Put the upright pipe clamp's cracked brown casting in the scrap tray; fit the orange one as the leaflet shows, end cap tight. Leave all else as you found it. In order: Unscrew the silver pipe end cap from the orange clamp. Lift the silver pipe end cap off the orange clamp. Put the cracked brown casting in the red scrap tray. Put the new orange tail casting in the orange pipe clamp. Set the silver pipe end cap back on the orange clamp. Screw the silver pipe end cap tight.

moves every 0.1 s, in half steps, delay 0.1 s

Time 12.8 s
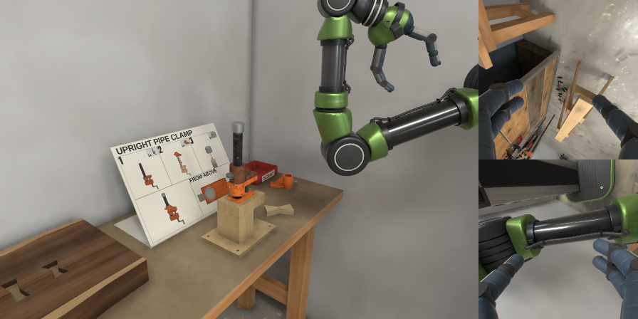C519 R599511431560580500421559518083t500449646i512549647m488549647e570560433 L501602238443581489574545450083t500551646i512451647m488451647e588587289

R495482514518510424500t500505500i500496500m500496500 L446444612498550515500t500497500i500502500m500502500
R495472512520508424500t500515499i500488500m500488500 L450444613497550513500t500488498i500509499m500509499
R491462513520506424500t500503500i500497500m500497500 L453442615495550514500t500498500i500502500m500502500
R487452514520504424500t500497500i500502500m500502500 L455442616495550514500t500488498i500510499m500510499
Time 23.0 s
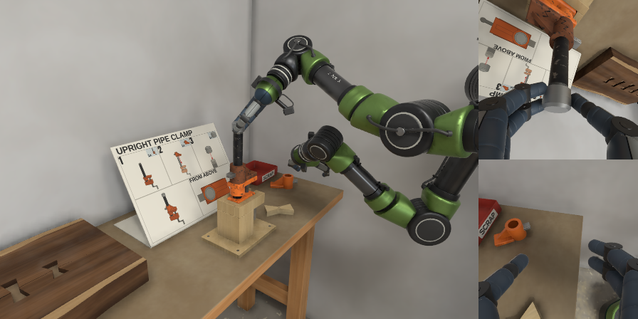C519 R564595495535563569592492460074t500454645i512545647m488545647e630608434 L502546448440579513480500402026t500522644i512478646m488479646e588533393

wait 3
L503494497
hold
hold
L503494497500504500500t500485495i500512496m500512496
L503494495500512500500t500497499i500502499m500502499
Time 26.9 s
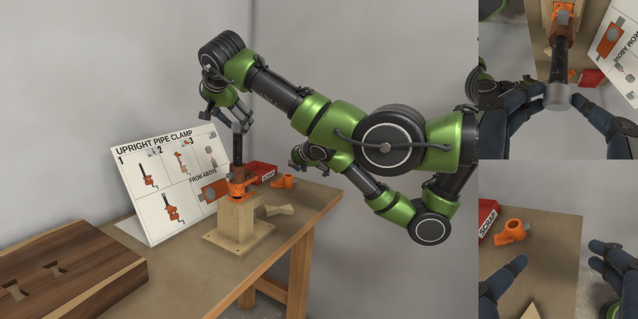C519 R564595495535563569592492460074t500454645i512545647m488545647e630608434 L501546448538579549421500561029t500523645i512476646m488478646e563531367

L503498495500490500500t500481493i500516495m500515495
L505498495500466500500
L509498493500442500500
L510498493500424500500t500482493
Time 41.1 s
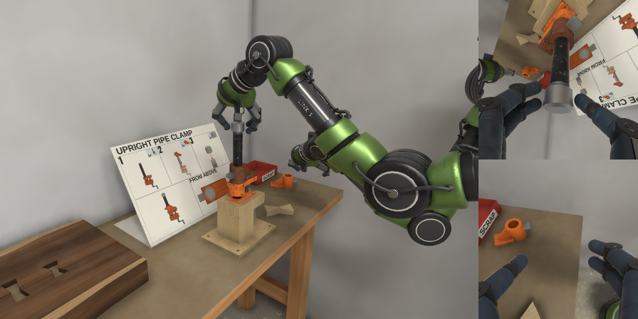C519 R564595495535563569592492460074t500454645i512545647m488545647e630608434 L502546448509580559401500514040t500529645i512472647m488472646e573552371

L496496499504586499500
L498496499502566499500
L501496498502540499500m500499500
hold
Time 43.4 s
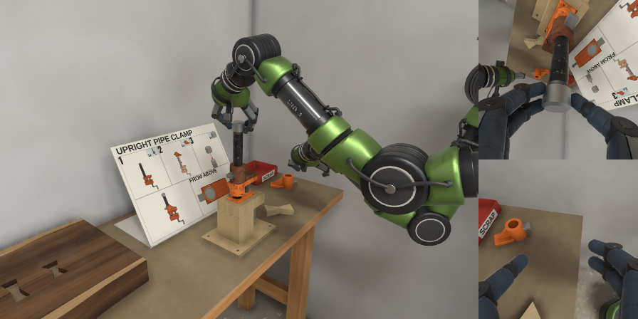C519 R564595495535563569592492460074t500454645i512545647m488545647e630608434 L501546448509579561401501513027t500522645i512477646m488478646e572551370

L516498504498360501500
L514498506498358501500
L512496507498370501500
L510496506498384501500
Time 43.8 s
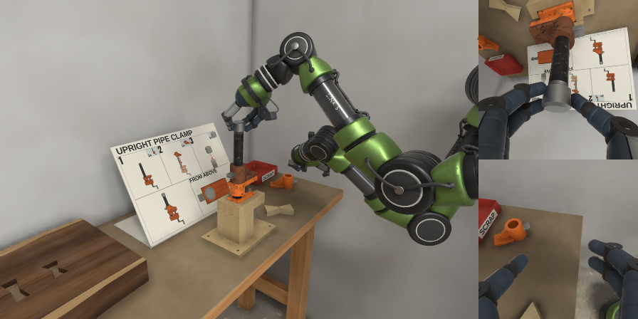C519 R564595495535563569592492460074t500454645i512545647m488545647e630608434 L502546448464579549421502439027t500522645i512477646m488478646e583554381

L508498506498400501500
L507496502496420501500
L506496500496450501500
hold
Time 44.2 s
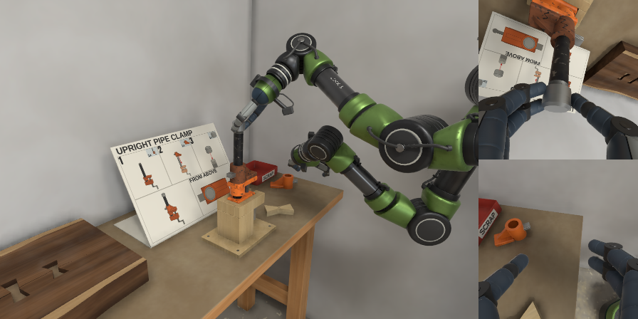C519 R564595495535563569592492460074t500454645i512545647m488545647e630608434 L502545449442579519470501405027t500522644i512477646m488478646e588538392

hold
hold
hold
hold
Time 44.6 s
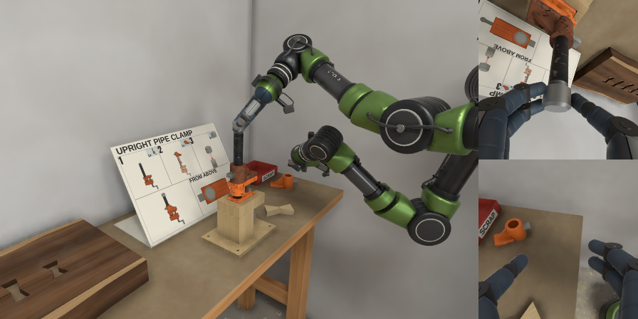C519 R564595495535563569592492460074t500454645i512545647m488545647e630608434 L502545449440579512480500402027t500522645i512477646m488478646e588532394

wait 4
L505496495500504500500t500491497i500508498m500507498
L505496495500512500500t500499500i500501500m500501500
L502496493500532500500t500501500i500499500m500499500
L502496491502556499500t500503500i500498500m500497500
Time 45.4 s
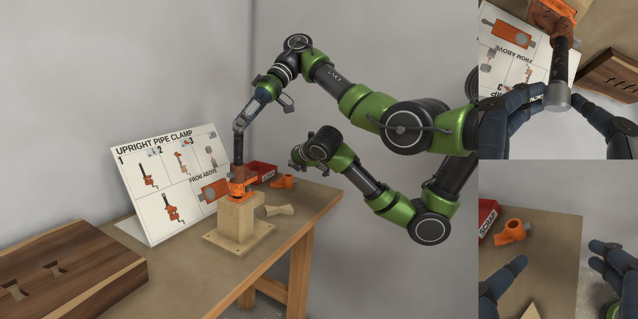C519 R564595495535563569592492460074t500454645i512545647m488545647e630608434 L503545449440579514478500403028t500522645i512476646m488478646e588533393

L499498490502584499500t500503500i500497500m500496500
L497498488501604502500t500503500i500497500
L495498489501616502500m500499500
L493498490501620502500
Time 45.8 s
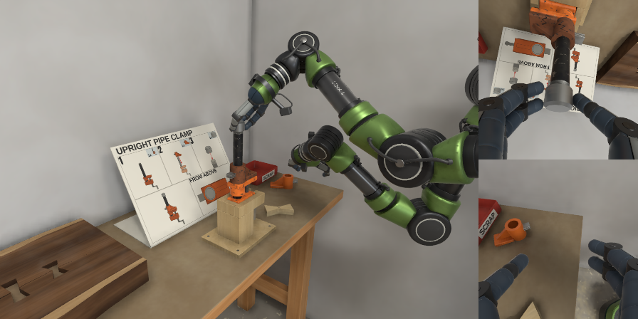C519 R564595495535563569592492460074t500454645i512545647m488545647e630608434 L503545448452580537441501419036t500526645i512474646m488474646e586548387

L493498491502622501500
L492498492502622501500
L492496494502622501500
L491496496504620501500
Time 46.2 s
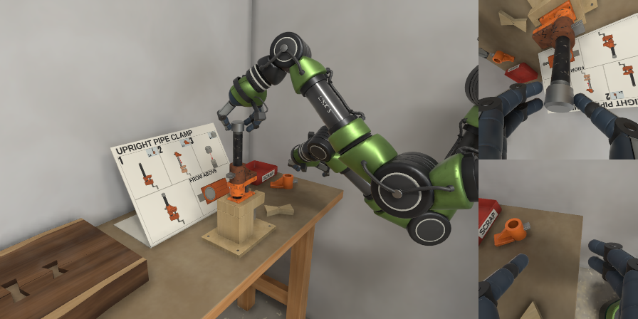C519 R564595495535563569592492460074t500454645i512545647m488545647e630608434 L502546448486580559403501476037t500527645i512472646m488474646e578555375

L493496498504608501500t500501500m500499500
L493496498504594499500t500502500i500499500m500498500
L496496499504582499500
L498496499502558499500
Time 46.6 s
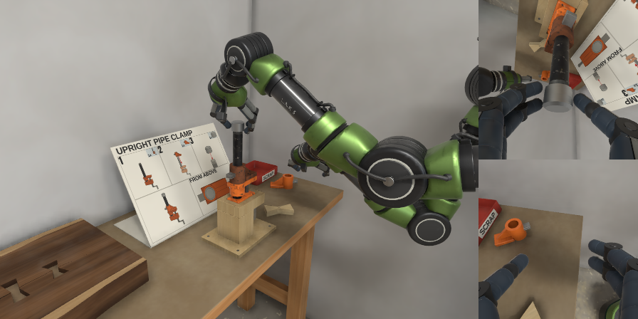C519 R564595495535563569592492460074t500454645i512545647m488545647e630608434 L501546448524579556408500539038t500528645i512472646m488473646e567543368

L501496498502532499500
hold
L505498496
hold
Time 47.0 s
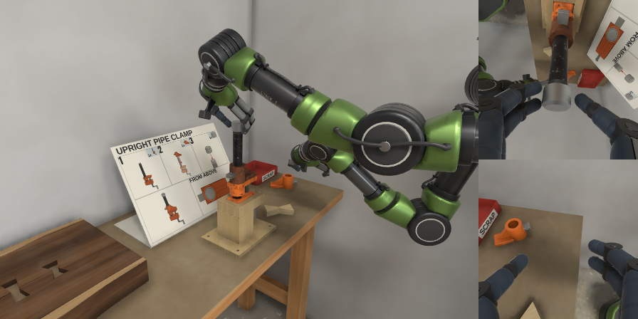C519 R564595495535563569592492460074t500454645i512545647m488545647e630608434 L501545448538579549421500561040t500529645i512472647m488472646e563531367

hold
Lt500496500i500505500m500504500
hold
Li500505500
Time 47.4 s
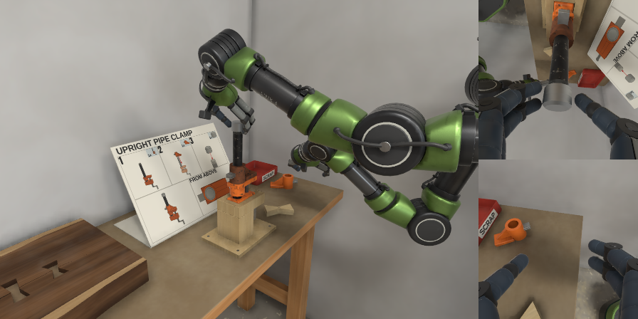C519 R564595495535563569592492460074t500454645i512545647m488545647e630608434 L501545448538579549421500561039t500529645i512472647m488473646e563531367

Lt500496500i500504500m500504500
Lt500499500i500501500m500500501
Lt500491498i500507498m500506499
Lt500487495i500511496m500509497
Lt500491497i500508498m500507498
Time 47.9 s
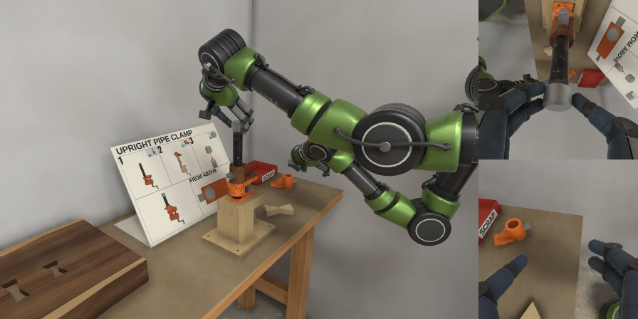C519 R564595495535563569592492460074t500454645i512545647m488545647e630608434 L501545448538579549421500561029t500523645i512477646m488478646e563531367

L503498497500492500500t500490497i500509497m500507498
L505498495500466500500t500489497i500511497m500508498
L507496494500442500500t500488496i500512497
L509498493500424500500t500486495i500513496m500510497
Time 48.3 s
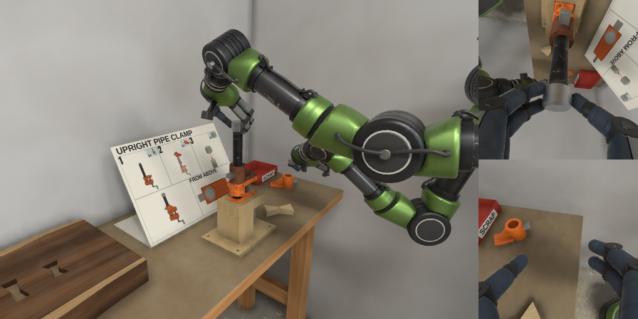C519 R564595495535563569592492460074t500454645i512545647m488545647e630608434 L501545448533579552415501553028t500522644i512477646m488478646e564534367

L513498494500404500500t500485495i500515496m500512497
L513498496500384500500t500483494i500516495m500513496
L516498498500368500500t500481493i500517495m500514496
L515498500501360502500t500482493i500516495m500513496
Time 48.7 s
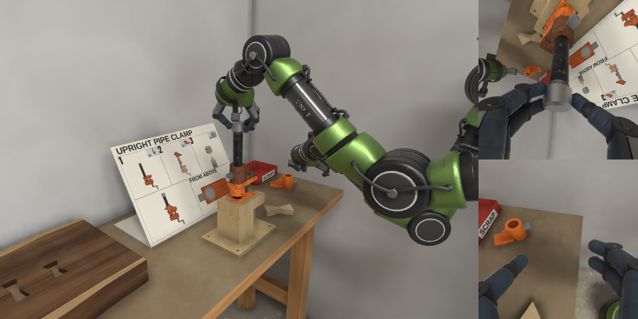C519 R564595495535563569592492460074t500454645i512545647m488545647e630608434 L502545448500579561400501499027t500523644i512478646m488479646e572552370

L515496502499358502500i500515495m500512496
L514496505498360501500t500483494i500514496
L512496507498374501500t500484494m500511496
L510496506498390501500
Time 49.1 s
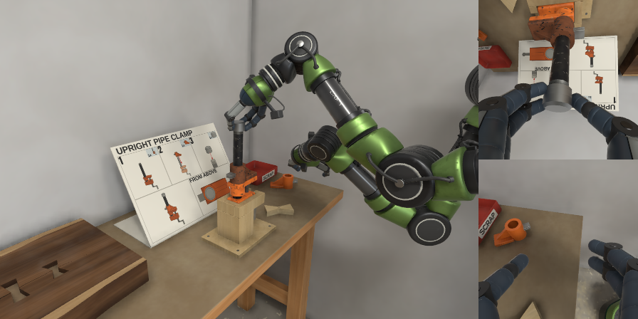C519 R564595495535563569592492460074t500454645i512545647m488545647e630608434 L502545448456579543431502428027t500522644i512478646m488479646e584553382

L507498504498404501500t500485495
L506496500498430501500
L506496498498458501500
hold
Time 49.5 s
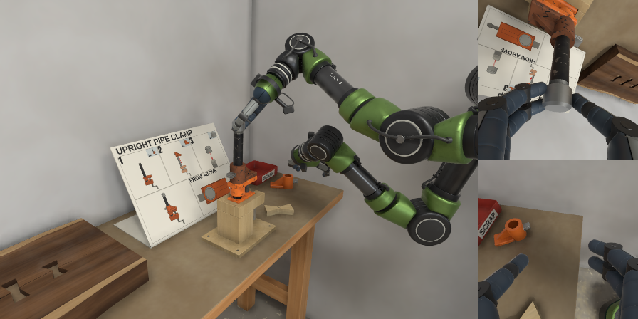C519 R564595495535563569592492460074t500454645i512545647m488545647e630608434 L502545449440579516476501403027t500522644i512478646m488479646e588536392

hold
hold
hold
L505496496500506500500t500490497i500509498m500507498
L503498497500514500500t500498500i500502500m500502500
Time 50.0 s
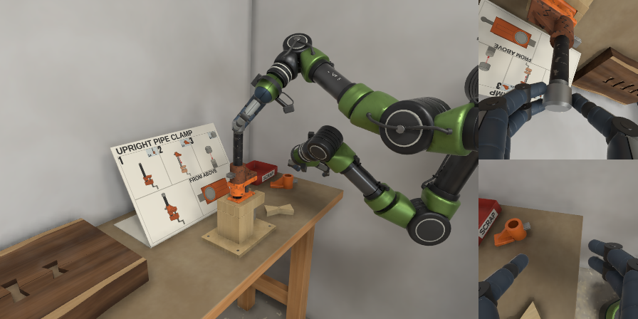C519 R564595495535563569592492460074t500454645i512545647m488545647e630608434 L502545448440579513480501402027t500523644i512478646m488479646e588532393

L503498495500534500500t500501500i500499500m500499500
L502498493500556500500t500502500i500498500m500498500
L499500490500582500500t500503500i500497500m500497500
L497500488501602502500t500503500i500497500m500497500
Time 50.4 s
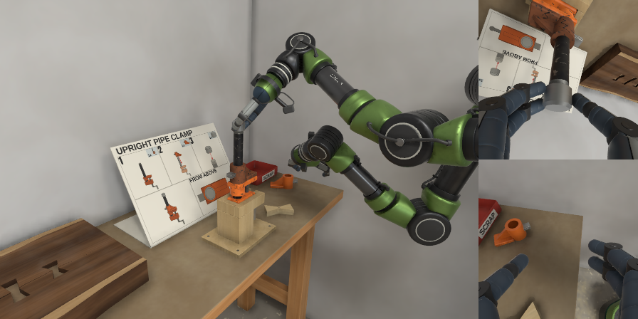C519 R564595495535563569592492460074t500454645i512545647m488545647e630608434 L503545449443579522465501406031t500525645i512476647m488477646e587540391

L494500487501616502500
L493498490501620502500
L493496491501622502500
L492496494502622501500i500498500m500498500
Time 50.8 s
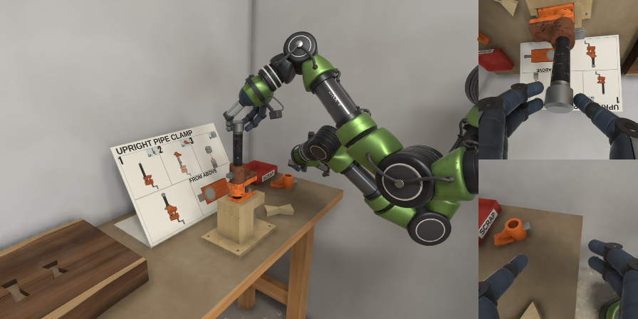C519 R564595495535563569592492460074t500454645i512545647m488545647e630608434 L502546448467580551417501444037t500528645i512474647m488474646e583554381

L492496494504624501500t500501500
L491496496504620501500m500498500
L493496496504608501500
L493496498504594499500t500501501m500499500
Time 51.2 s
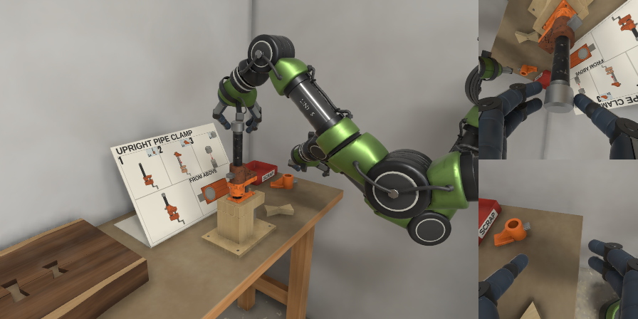C519 R564595495535563569592492460074t500454645i512545647m488545647e630608434 L502546448507580560401501511039t500528645i512472647m488473647e572551371

L496496499502582499500
L500496500502558499500
L501496498502532499500
hold
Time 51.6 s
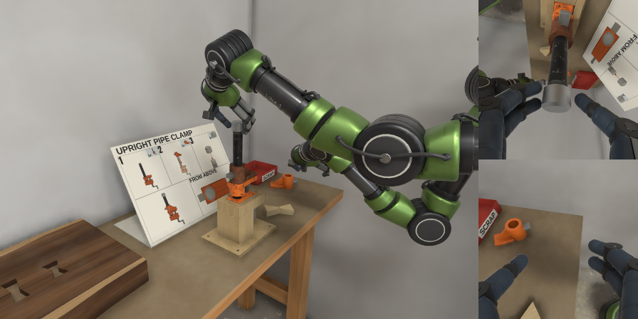C519 R564595495535563569592492460074t500454645i512545647m488545647e630608434 L501545448535579550418500557041t500529646i512472647m488472647e564534368

L503498497
hold
hold
hold
hold
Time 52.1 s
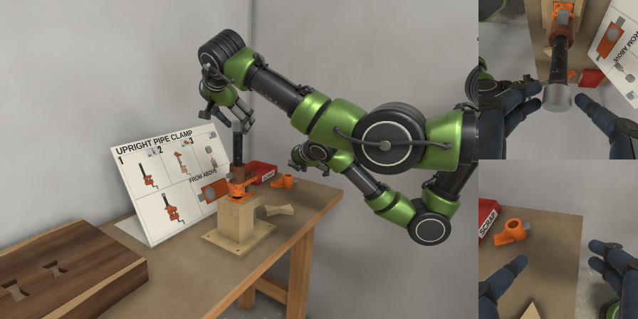C519 R564595495535563569592492460074t500454645i512545647m488545647e630608434 L501545448538579549421500561041t500529646i512472647m488472647e563531367

L503500497
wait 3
Lt500494500i500506500m500505500
hold
Lt500494500m500505500
Lt500498499i500502499m500501500
